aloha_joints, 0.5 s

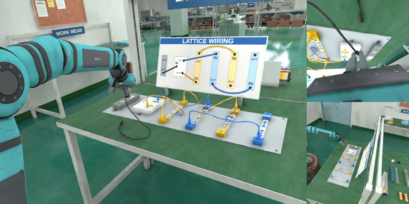R joints -7 9 94 4 48 -8, 841 104 138, 47 11 -88, -22 98 1, 10. Camera -28 -393 503, 85 36 -39, 35 -93 -9
[-0.117, 0.149, 1.649, 0.073, 0.842, -0.138, 0.09]

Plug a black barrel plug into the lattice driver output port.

[-0.168, 0.312, 1.244, -0.048, 1.401, 0.270, 0.00]
